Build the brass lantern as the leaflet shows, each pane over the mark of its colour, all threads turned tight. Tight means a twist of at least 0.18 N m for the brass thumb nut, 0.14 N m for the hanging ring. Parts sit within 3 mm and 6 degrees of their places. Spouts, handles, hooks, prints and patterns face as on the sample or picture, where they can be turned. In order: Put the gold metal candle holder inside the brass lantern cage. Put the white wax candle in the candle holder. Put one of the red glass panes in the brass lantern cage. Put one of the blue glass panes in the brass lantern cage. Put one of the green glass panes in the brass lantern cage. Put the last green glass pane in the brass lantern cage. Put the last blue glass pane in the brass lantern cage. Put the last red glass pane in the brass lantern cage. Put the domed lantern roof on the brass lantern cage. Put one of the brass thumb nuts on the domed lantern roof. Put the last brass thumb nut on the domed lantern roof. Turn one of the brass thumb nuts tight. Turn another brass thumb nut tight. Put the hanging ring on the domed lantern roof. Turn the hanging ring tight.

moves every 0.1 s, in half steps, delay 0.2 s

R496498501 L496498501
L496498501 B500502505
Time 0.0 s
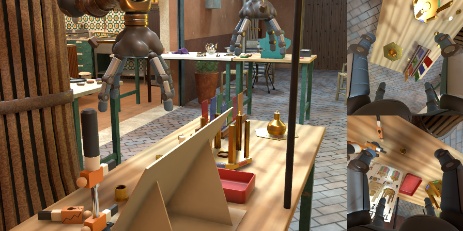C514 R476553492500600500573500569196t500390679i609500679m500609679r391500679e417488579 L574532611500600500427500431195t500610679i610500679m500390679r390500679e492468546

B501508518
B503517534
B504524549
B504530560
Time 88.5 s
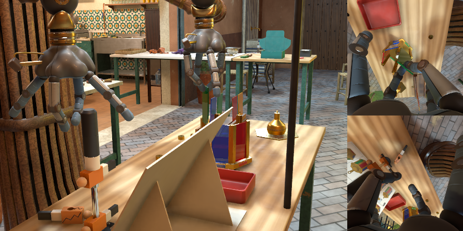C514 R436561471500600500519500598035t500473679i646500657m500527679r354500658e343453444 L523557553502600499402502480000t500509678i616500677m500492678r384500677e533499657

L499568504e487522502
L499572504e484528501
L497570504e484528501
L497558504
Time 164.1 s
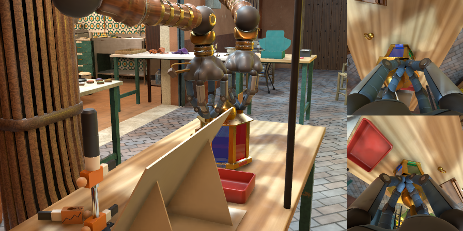C514 R524575544507600505551492585008t500487678i514500678m500514679r485501679e444492468 L553575570493600494595508530009t500514679i511499677m500486679r484499680e542470671

R498508502507596505500t500497502e484550519 L496512497491596494500e501498492
R498508502507594507500r501498500e483552523 L496512497491596494500i508502504e501498492
R498508502507594507500e483552525 L496512499493594495500i509502505r503501499e501498492
R496510501507596505500i502501501e481552525 L496512499493594495500r503501498e501500492
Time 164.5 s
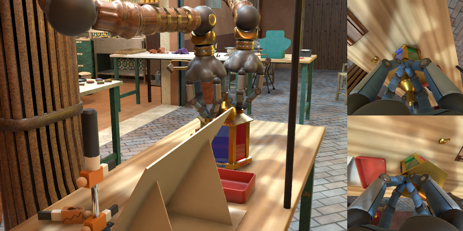C514 R524575543507600506597492522009t500487678i515500680m500514679r486501678e440502472 L554575570494600494588503452009t500514679i511500677m500485679r484500680e543467670

R496510501506578503500 L496512499492578497500i510502506e501500492
R496510501504540503500i501501500r500497500 L496512499496540499500r504500498e499508494
Ri500501500 L496512499498512500500i511502506
Ri499500500 Li512503506
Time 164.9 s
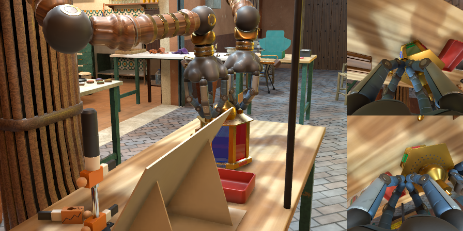C514 R524575543507600506596495471010t500485679i516501680m500515679r487501678e437509475 L554575570493600494553498415009t500514679i511499677m500485679r485501679e544465670

Rr499497501 Li513503506r500499500
R498504502i499500499r499496501 L496508499i514503507r499500501
R496496501i498500499 L496498499i515503507
R496492501500482500500r499496501 L498494500502482502500
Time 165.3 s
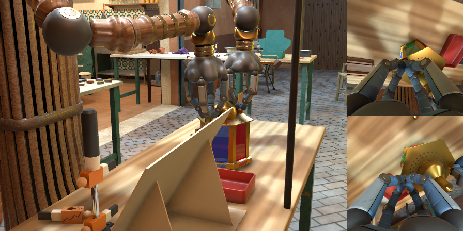C514 R524575543507600506595495469010t500485679i516501680m500515679r487501678e437509475 L554575570494600494551498414009t500514679i511499677m500485679r487500678e543465670

R496492501496446497500t500501500i499499500r499498501 L500496502504446503500i514503506e498508498
R498494500493418495500r500502500 L496498501505418505500i500500499
R498496500493408493500t500502499 L496496501505406505500i492498496e498512500
R496498501495406495500t500501499e520454481 L496498501505406505500i491498496
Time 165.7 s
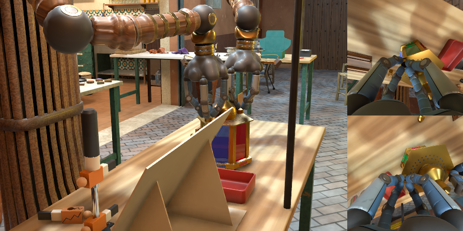C514 R524574543507600506600493496011t500485680i514500679m500515679r485497679e439504473 L554574570493600494572500431009t500514679i525502684m500486679r486500679e543467671

R496498499495406495500r500501500 L496498499507406505500
R498498500493406495500e521452488 L498500500507406507500i497500499e499516496
R498500500493406495500 L498500500505406507500i498500499
R498498500495408495500e522454492 L498498500505408505500
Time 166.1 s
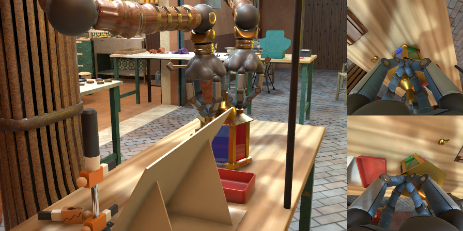C514 R524574543507600506578491562009t500486679i514500679m500515679r486500679e443494469 L553574570493600494600506495009t500514679i516500680m500486679r486500679e543469672

R498498502495408495500 L496500499507408505500
R498498500493406495500 L498500500507406505500e497516493
R498500500493406495500 L498500502507406505500
R498498500495406495500e517462497 L498498502507406507500e496516497
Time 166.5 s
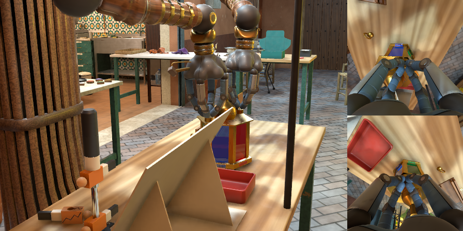C514 R524574543507600506518493598009t500486679i514500679m500515679r486500679e447484467 L553574570493600493579509561009t500514679i514500679m500486679r486500679e542472673

R498498502495406495500 L496498499505406507500
R498498500495408493500e518464501 L498498500505406505500
R496500499493408493500 L498500502507408505500e495520495
R496498499493406495500 L498498500507408505500
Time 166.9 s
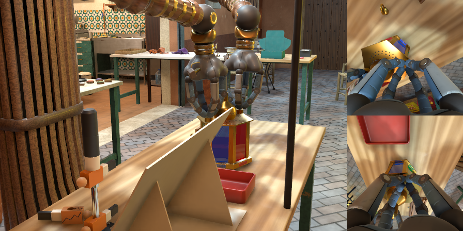C514 R524574543507600506442499581009t500486679i514500679m500515679r486500679e450476466 L554574570493600493510508599009t500514679i514500679m500486679r486500679e541476674

R498498502493406495500 L496498499507406505500e495522495
R498498500495406495500 L496500499507404507500
R498498500495406495500e513472505 L498500500505404507500e492524497
R498504500495432495500 L498506500504432503500
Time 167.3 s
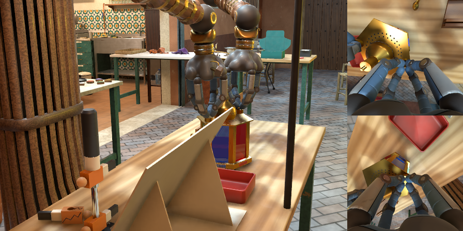C514 R524574543507600506403505523009t500486679i514500679m500515679r486500679e453469466 L554574570493600494442501582009t500514679i514500679m500486679r486500679e539481674

R498516502 L496512501
R498514502502524500500 L494512499498524498500
R498512500506570503500e492534501 L496510499496570497500r499500500e506488487
R500512500507592505500i499501499e489540502 L496510499495594495500e508482487
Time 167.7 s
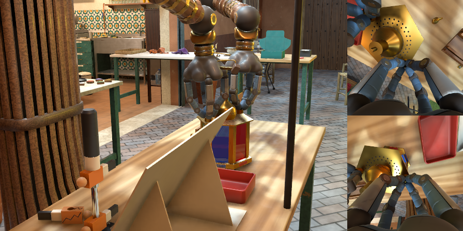C514 R524575544507600506400507496009t500486679i515500679m500515679r486500678e454467467 L554575570494600493422499562009t500514679i514500679m500486679r486500679e538482675

R500512500509596508500e487544502 L496510499493598495500e506484489
R498512500507598507500e486544501 L496510499493596495500e506486489
R498510500507598505500r499498501e485544503 L496510499495596493500e508484487
R498510500507596505500i500502500r499497501e485546503 L498510502495596493500i501502501e506488487
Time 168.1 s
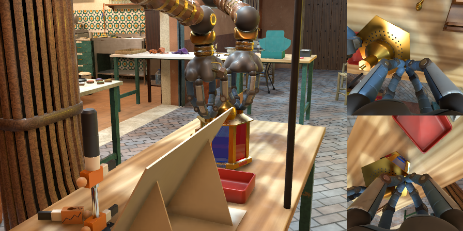C514 R524575543507600506418502557009t500486679i514499678m500515679r486502678e451474466 L553575569493600493477505597009t500514679i514499678m500486679r486500679e540477673

R498510500507596507500e486546508 L498510502493596495500e506488491
R498510500507596507500e486548510 L498510502493596495500
R498510500507596507500i500502501r498497501e484548509 L498512502493596493500i502503502
R496510499507596507500e486548512 L500512500493596493500i502504502
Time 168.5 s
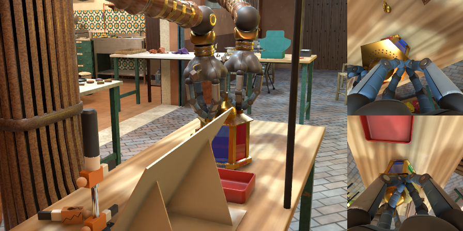C514 R524575544507600506484495599009t500486679i514500678m500515679r487501678e448482467 L553575570493600493553509584009t500514679i513498678m500486679r485500679e542473672

R496512499505596507500r498496502e486548512 L500512500493598493500r501499500
R498512500507598507500i500501500r498496502e485550514 L500512500493596493500i503505503
R496512499507598507500e483552515 L500512500493596493500i504505503r502500499
R498510500507596507500t500498501e482552519 L500512498493596493500t500501501
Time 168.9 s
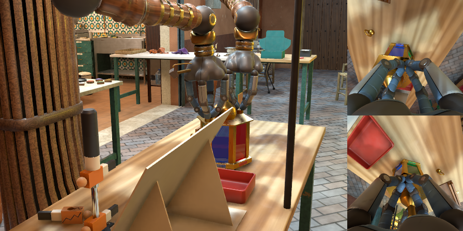C514 R524575544507600506553491585008t500487678i514501679m500515679r485499679e444492468 L553575570493600494596508528009t500514679i512499677m500486679r484499680e543470671

R498510502507596507500r499498500e482552521 L498512498493596495500i507503504
R496510501507596505500e480552521 L496510499493596495500i508502505
R496510501507596505500e480554523 L496510501493596495500t500499499i509502505r500501500
R496510501507596505500t500497502i500499500e481554527 L498510502493596495500i510501506
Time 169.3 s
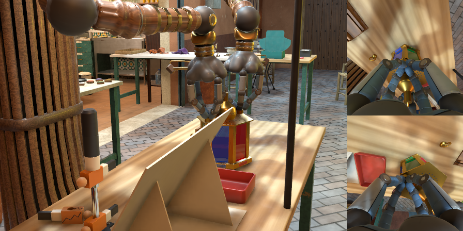C514 R524575543507600506595491529008t500487678i514501679m500515679r486500679e440502472 L553575569494600494591503459010t500515680i510502676m500485679r486499679e543466669

R498510502507590505500e483550527 L498510502493590495500i511501506
R498510502505558505500 L498510502494558497500i512500506
Rt500497502r498497502 Li514500507
Li514500507
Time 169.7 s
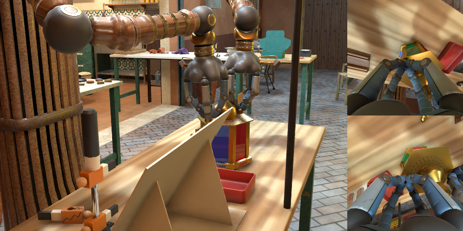C514 R524575543507600506596495473008t500487678i514501679m500515679r486500678e437510476 L553575569494600494555498416010t500515679i509501677m499486679r486500679e544465669

R496510501500502500500t500496502 Li515500507
Rt500496502 Li516500508m501501499
Rr497497502 Li517499508
R498508502 Li518499508
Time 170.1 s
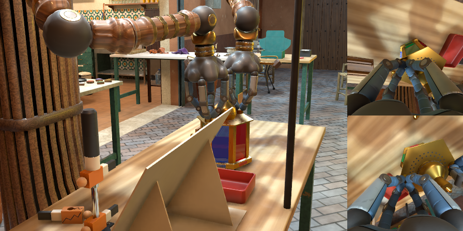C514 R524575543507600506595495470008t500487678i515500679m500515679r487500678e437510476 L553575569493600493552498414010t500515679i510501677m499486679r486500679e544465669

R496500501 L500502502i519499509m502501500
R496494501500494500500t500496502 L500494502500496500500i520499509
R496492501498462498500t500498501r497497502 L499494504504462503500i520499509m500501500
R498494500497428495500t500502499r499500500e514460478 L499498504505426505500i518499507e498510500
R496496499495410495500r501502499 L498498502505410505500i494500497m499500500
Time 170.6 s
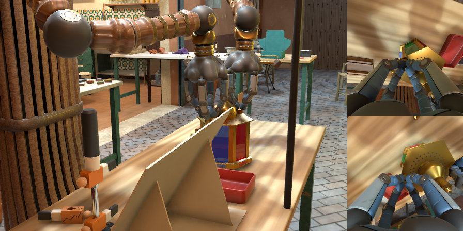C514 R524575543507600506598494482012t500483680i515500679m500515679r484497680e437509475 L554574570493600494562499421009t500514679i525500684m501486679r486500679e544465670

R496498499493406495500 L498498502507406505500i486500494e498510498
R496498501493406493500r501502499 L496498501507406505500i487500494
R498498502495408495500e521452486 L496498499507406505500
R498498500495408495500 L496500499505406505500
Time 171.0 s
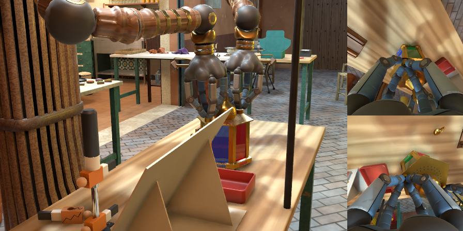C514 R524574543507600506591491541010t500485679i515500679m500515679r485499679e441499470 L554574570493600494595505471008t500514679i519500681m500486679r486500679e543467671

R500500500493406495500 L498500500505408505500e496518497
R498500500493406495500 L498500500507408507500i499500500
R498498500493406495500e520456493 L498498500507406507500e497514495
R496498499495406495500 L498500500507406505500
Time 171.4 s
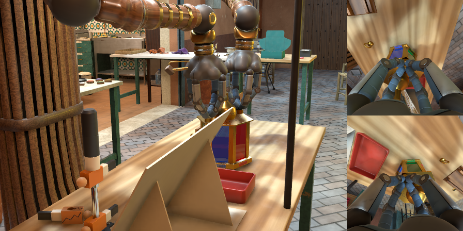C514 R524574543507600506533492594010t500485679i515500679m500515679r485500679e445489468 L554574570493600493587509548008t500514679i515500679m500486679r486500679e542470672

R498498500495406495500e519460495 L498498500507406505500e496516497
R498500500495408495500 L496500501507406505500
R498498502493408493500e518462499 L498498502505408505500e496518499
R498498502493406493500 L498498500505408505500
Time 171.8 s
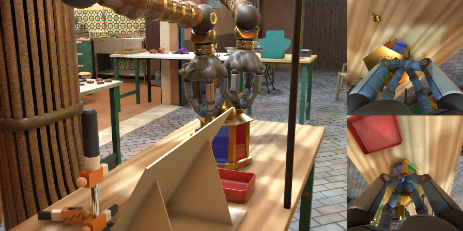C514 R524574543507600506464497593010t500485679i515500679m500515679r485500679e449480466 L554574570493600494534508594008t500514679i514500679m500486679r486500679e541473673

R498498500493406495500 L498498500507406505500e494520497
R496500499493408495500 L498500500507406507500
R498498500495406495500 L498500500505406507500e494520497
R498498500495406495500 L496500501505406505500
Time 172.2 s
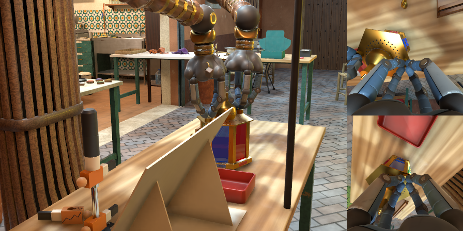C514 R524574543507600506412504547010t500485679i515500679m500515679r485500679e452472466 L554574570493600494465503593008t500514679i514500679m500486679r486500679e540477674

R498500500495418495500e515476507 L496500501505420505500
R498510502496454497500 L496510499504454503500
R498516502500498500500 L496514497500498500500
R498512502504546501500 L496512499498546498500e505494487
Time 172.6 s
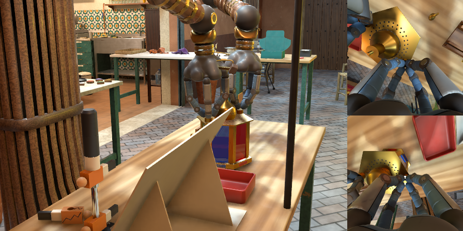C514 R524575543507600506400507495010t500485679i515500679m500515679r485500679e455467467 L553575570493600493422499562008t500514679i514500679m500486679r486500679e539481675

R498510502508580503500 L496512501497580495500m500498501r500499500e507486485
R500510502507594505500r501500500 L496512501495594495500m501497502e506486487
R500510502507596505500 L496512501495598495500e506486489
R500510502507598505500t500501500r502499499 L498512502495598493500e506486487
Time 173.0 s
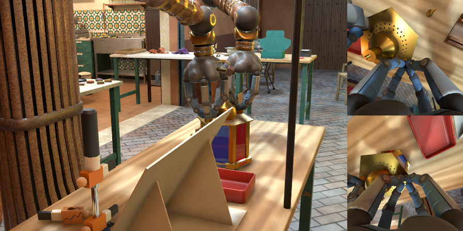C514 R524575543507600506409504540009t500485679i513499678m500514678r484501679e452472467 L553575569493600493458503591007t500514679i514499679m499487678r486501679e540478673

R500510502509598506500i501502501m499500501 L498512502495596493500m502497502e504488489
R500510502509596506500r503498499 L498512502495596495500i501501501e504488489
R500510502507596505500 L498512502493596495500i502502501m502496502r501499500e504490489
R500510502507596505500i502502502 L500512502493596493500e504490491
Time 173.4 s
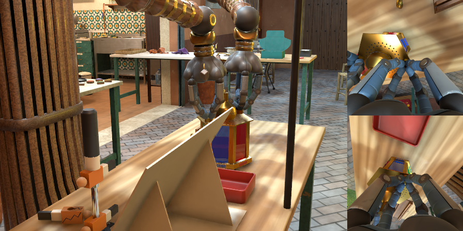C514 R524575543507600506457498590009t500486679i513499678m500515679r484500680e449480467 L553575569493600494528508596007t500514678i513499678m499487679r485500679e541474672

R500512502507596505500t500499500r503499498 L500512502493596493500m501499501e504490489
R500512502507596505500r503499498 L500512500493596493500t500501501i502503502m499502499e504490489
R500512500507596505500t500499500 L500512500493596493500i503504502
R500512500507596505500t500499500m500500499r504499498e483546513 L500512500493598493500i503504503r502499499
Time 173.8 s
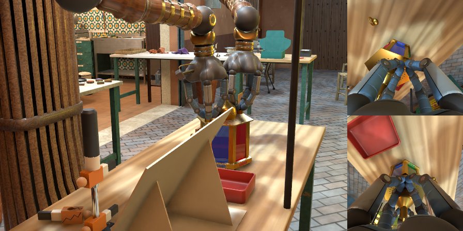C514 R524575544507600506527493596008t500487679i513500678m500514680r485500679e445489468 L553575570493600494583509554010t500514678i513498677m501484680r485500679e542470671

R498512500507596505500e483546515 L500512500493598493500i503505503
R498512500507596505500e480552519 L500512500493596493500i504505503
R498512500507596505500i502502501r504498498e480554521 L498512498493596495500t500501501
R498512502507598505500t500498501e481554523 L498512498493596495500i506505504
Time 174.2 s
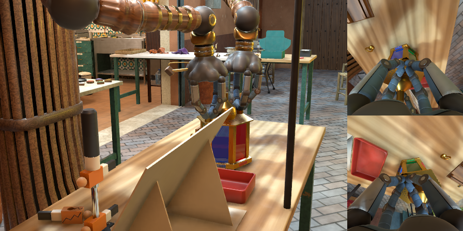C514 R524575544507600506583491555008t500487678i514500679m500515679r485501679e441499470 L553575570493600494599506486009t500514679i512499677m499485679r484498680e543467670

R498510502507598505500e481554527 L498512498491596494500r504501498
R498510502507596507500e480554529 L498512500491596494500i507504505r504502498
R498510502507578505500r503497499e485544526 L496510499493578495500t500500499i509503505
R496510501504542503500t500498502 L496512499496542497500t500499499i510502506
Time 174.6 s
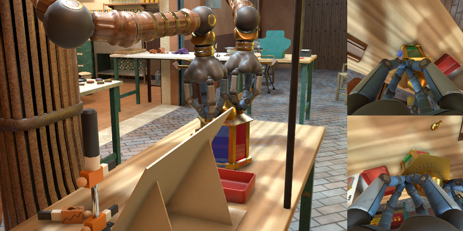C514 R524576543507600506600493496009t500486678i515500679m500514679r486501678e437509475 L553575570493600494572500431010t500515680i510501677m499485679r485499679e544465669

Rr502496500 Lr504501498
R498510502i500501500 Li511503506m502501500
Rr502495500 Li512502507r504501498
R498506502r501495500 L498508500i513502507m502501499
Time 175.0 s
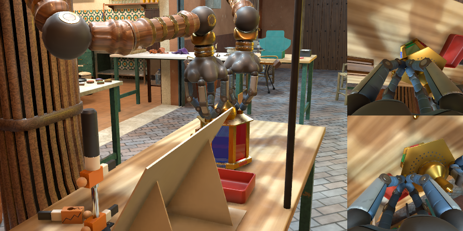C514 R524575543507600506595495469009t500487679i515501680m500515679r487502678e436512476 L553575570494600494552498414010t500515679i510501677m499485679r485500679e544464669

R496498501i499499499r501494500 L498500502i514502507
R496494501500484498500t500497501 L500496502500484502500i515502506r501500499
R498494502497446495500r500497500 L500496502504446503500i515502506m500501500r498500501
R498494502495418495500t500501499e520452477 L498498502505418505500i513501505m499500500e498508498
R496496501493408495500i500499500r501501500 L496498501505408505500i496498498
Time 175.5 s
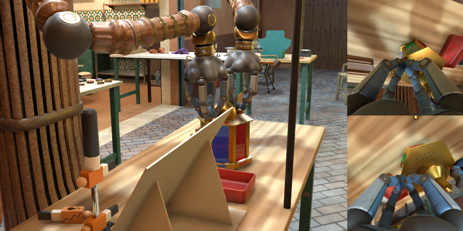C514 R524575543507600506598494480011t500484680i514501679m500515679r487497679e437509475 L554575570493600494560499420009t500515679i518502681m501486679r488500678e544465670

R496498499493406495500t500502499 L498498502507406505500i491498496e498510498
R496498499493406495500r500503499 L496500501507406507500i491498496
R498498500495406495500r499503499e521452486 L498500500505408505500e498514498
R498500502495406495500r499502500 L498500500505408505500
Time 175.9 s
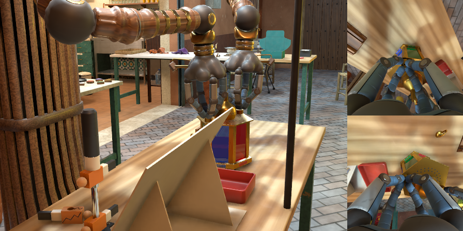C514 R524575543507600506588491547010t500485679i514500679m500515679r487497679e441499470 L554574570493600494597505478009t500514679i518501681m500486679r486500679e543466671

R498498500493408495500 L498498500507406507500e497516495
R498498500493408495500 L498498500507406507500
R498498500495406495500 L496498499507406505500e497516495
R498500502495406495500 L496500501507406505500
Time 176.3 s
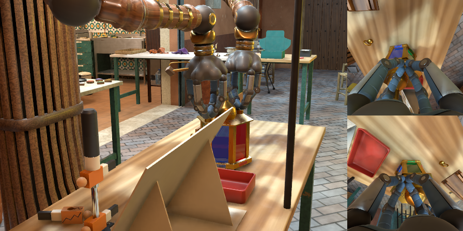C514 R524574543507600505527493596010t500485679i514500679m500515679r486500679e445489467 L554574570493600493584510554009t500514679i515500679m500486679r486500679e542469672

R498498500493406493500e521458496 L496500499507408505500e497514495
R498498500493406495500 L498500500507408505500
R498498500493408495500 L498498500505406505500e496516497
R496500501495408495500 L498500502505406505500
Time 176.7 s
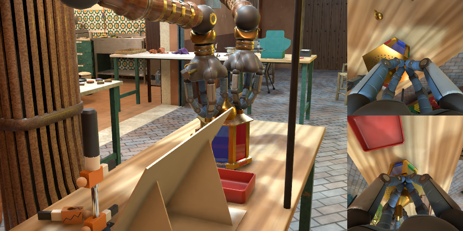C514 R524574543507600506457498590010t500485679i514500679m500515679r486500679e449479466 L553575570493600494528508596009t500514679i515500679m500486679r486500679e542472672

R498498500495406495500 L498498502507406507500e494522497
R496500499493406495500 L498498500507406507500
R498498500493406493500e518466503 L498498500505406505500e496516497
R498498500495408493500 L496500501507408505500
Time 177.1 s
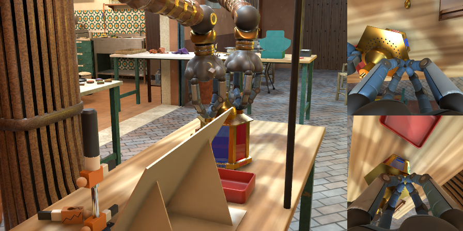C514 R524575543507600506409504541010t500485679i514500679m500515679r486500679e452472466 L554574570493600494458503591009t500514679i515500679m500486679r486500679e540476673

R498504500497432495500 L496504499505432505500
R498514502498470500500 L496512499502470502500
R498514502502518502500 L498512500498518498500
R497514504506562503500e495530503 L496510499495564495500r499499500e504490489
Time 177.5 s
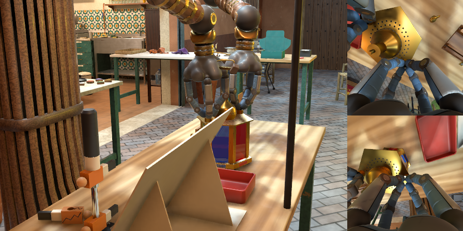C514 R524575543507600506401508493010t500485679i513500678m500515679r486500679e454468467 L553575570493600494421498561009t500514679i515500679m500486679r486501679e540480674

R498514502507588505500i502500502e491538502 L496508497495588495500i499500499r498499501e506482487
R498514502507596505500e487544504 L496508497495596495500r498498501e506486487
R498512502507598505500i503500503e485548503 L496508499493596495500r498498502e506486489
R498512502507596505500i504500503e485548505 L496508499493596495500m501500501e506488491
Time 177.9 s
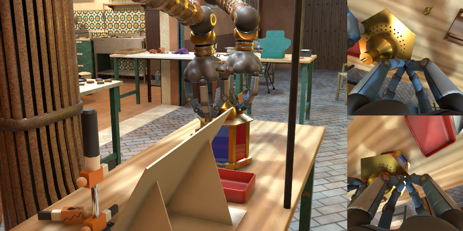C514 R524575543507600506408504539010t500485679i512500677m500515679r486500679e452473466 L554576570494600494456503590008t500514679i515500679m499486679r487501678e541476673

R498512502507596505500i505500504r500501500e485548505 L496508499493596495500r497498502e504490489
R498512502507596505500e484548507 L496508499493598495500i498501500m501500500r497498502e504492489
R498512502507598505500i507501505e484550509 L496508499495598495500e504492489
R498512502507598505500r500499501e484550509 L496508499495596493500t500501501e502492488
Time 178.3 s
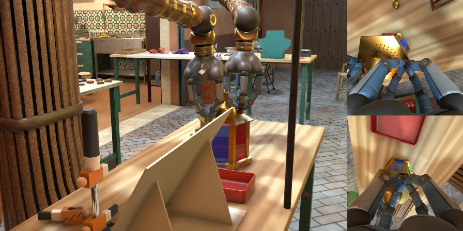C514 R524575543507600506455498590010t500485679i511499677m500515679r486501679e448481467 L554576570493600493526508596008t500514679i515500679m499486679r487501678e542472672

R498514500507596505500i509502505e484550511 L496508499493596493500r497498502e502492490
R498514500509596506500i510503506e483552513 L496508499493596495500r497498502e502492490
R498514502509596508500i511503506r499498501e481554515 L498508500493596495500i499502500e502494490
R498514502507596507500i511503506r498497501e482556519 L498510500493596495500t500501500e502496490
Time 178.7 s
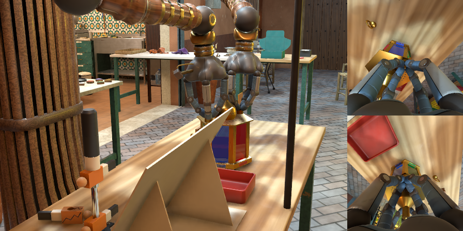C514 R524575544508600506533492594010t500485679i510498677m500515679r487502679e445490468 L553575570493600494587509548008t500514679i514499679m500486679r485500679e543469671

R496514501507596507500i512503506e482556521 L498510500493596493500e502496490
R496516501507596505500i512504505e480554521 L498510500493596493500t500502500i500503500e502496490
R498516502507598505500i513503505e480554523 L498510500493596495500e502498490
R498516502507598505500e481556527 L498508498493596495500i501503501r500500499e502498490
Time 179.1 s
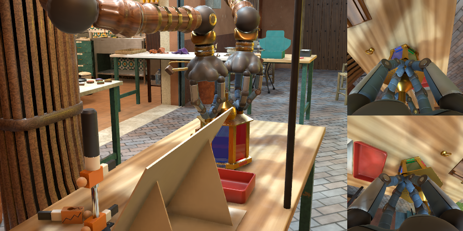C514 R524575543507600506582491557010t500485679i511499678m500515679r487501678e441500471 L553576570494600494599506488009t500514679i513499678m500486679r484499680e543466670

R495514503507596505500i513503505r496498502e480558529 L496508497493596495500r501501499e501498492
R495514503507594505500e480556531 L496508497493594495500t500499500i502503501e501500492
R497514504505564505500i512502505r494499503e487538524 L496508497495566495500r501501499e499502494
R497514504504526503500i511501506 L496508499496528497500i503503502e499508496
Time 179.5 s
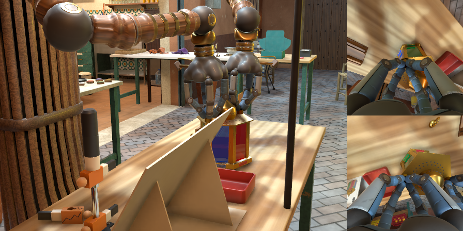C514 R524575543507600506598494481010t500485679i514501678m500515679r489499677e436511476 L554576570493600494561499421010t500515679i513500678m500486679r484499679e544464669

Rr493500504 Lm500500501r501500500e499510496
Ri511500506r492500504
R498514502500502500500r492500504 Lm499499501
R498506502i512499505m501499500r492500505 L498502498
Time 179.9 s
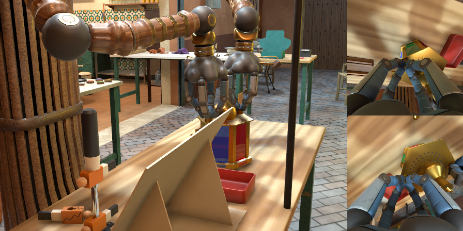C514 R524575543507600506595495470010t500485679i514502679m500515679r488499677e436512477 L553576570494600494552498414008t500515679i513501678m500487679r485500679e544464669

R498498502500500500500r491501505 L498496498500500502500i504502503
R496496501498470498500i505499502 L498494500502470502500m499498501
R496498499495432495500i493499497r492501504 L496494501503432505500i503500501m500499500e500502500
R496498497493412495500i491499496r492502504e521450475 L496496501505412505500i499498499
R496500497493408495500i493499497r494502503 L496498499507406505500i498498498m500501499
